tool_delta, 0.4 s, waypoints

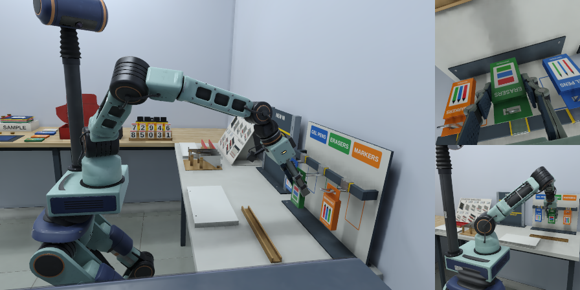R 278 342 814, 56 82 11, -19 0 98, 57. Base. Camera 505, 1 26 96, 100 -5 0

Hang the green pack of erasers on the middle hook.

R480500518500500500499 B500500500
